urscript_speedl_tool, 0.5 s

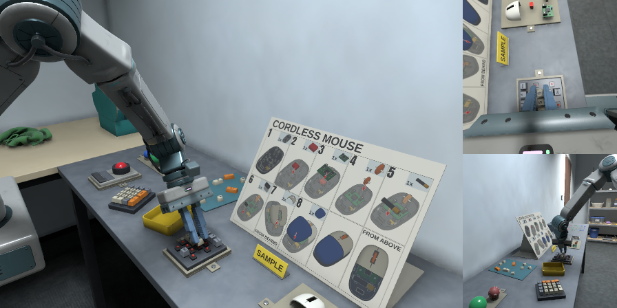R -75 448 613, 32 86 -38, -77 0 -64, 14. Camera 505, 0 38 93, 100 1 0

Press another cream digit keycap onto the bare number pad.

speedl(in_tool([-0.017, 0.000, 0.027, -0.01, 0.00, 0.00]), a=5)
rq_move(234)
